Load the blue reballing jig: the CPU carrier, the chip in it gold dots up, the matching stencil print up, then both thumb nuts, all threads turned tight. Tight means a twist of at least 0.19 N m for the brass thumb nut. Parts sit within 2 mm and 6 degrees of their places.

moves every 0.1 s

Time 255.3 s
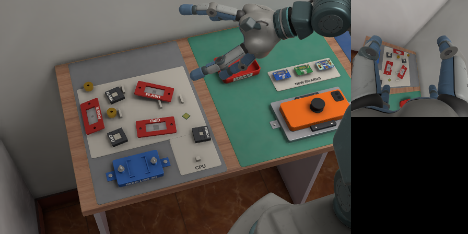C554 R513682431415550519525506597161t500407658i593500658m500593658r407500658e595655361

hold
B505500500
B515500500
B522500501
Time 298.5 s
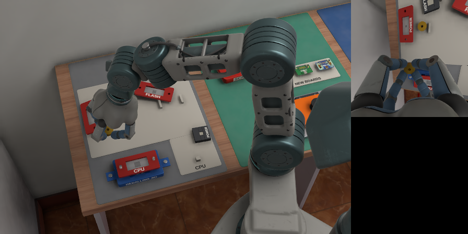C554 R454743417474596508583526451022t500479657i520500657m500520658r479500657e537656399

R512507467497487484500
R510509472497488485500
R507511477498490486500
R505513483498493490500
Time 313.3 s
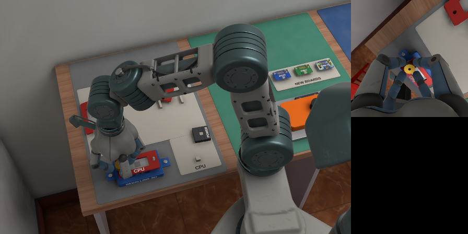C554 R460755401500600500591500542031t500475658i525500658m500525658r475500658e525658398

R501500500500447500500
R500500500500446500500
R500501500500446500500i501500500m500500499
R500501501500446500500
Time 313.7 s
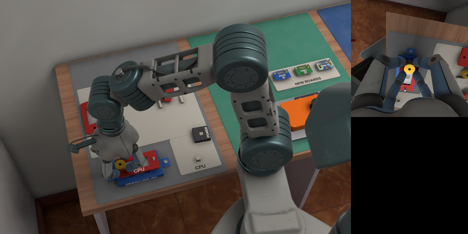C554 R460755401500600500525500597031t500475658i525500658m500525658r476500658e525658398

R500500501500446500500
R500500500500446500500e501503501
R500500500500446500500
R501499500500446500500
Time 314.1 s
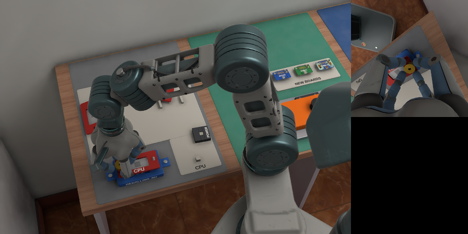C554 R461755401500600500448500585031t500475658i525500658m500525657r476500658e525658398

R500499500500446500500
R500500500500446500500
R500500500500446500500
R499500500501446500500
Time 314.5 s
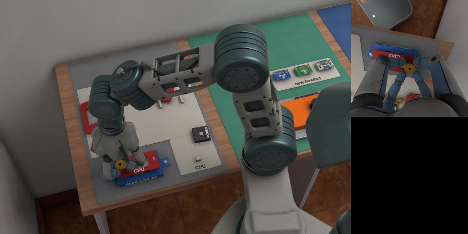C554 R461755401500600500405500532031t500475658i525500658m500525657r476500658e526658398

R500500499501446500500
R500500499500447500500
R500500500500447500500
R500500500500446500500
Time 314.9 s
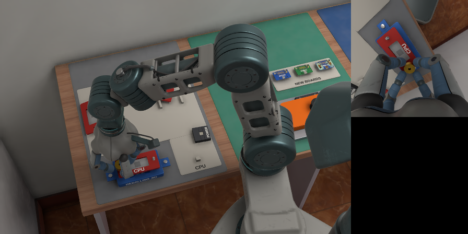C554 R460755401500600500411500455031t500475658i525500658m500525657r476500658e525658398

R500500500500446500500
R500500500501446500500
R500500500501446500500e501503500
R500500500500446500500
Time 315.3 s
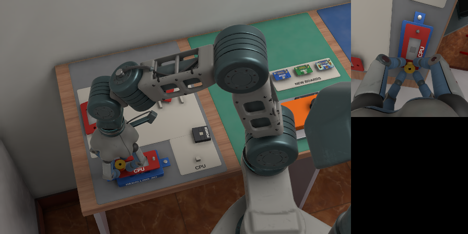C554 R460755401500600500479500402031t500475658i525500658m500525657r476500658e526658398

R501500500500446500500
R500500500500446500500
R500500500501446500500
R500500500500447500500
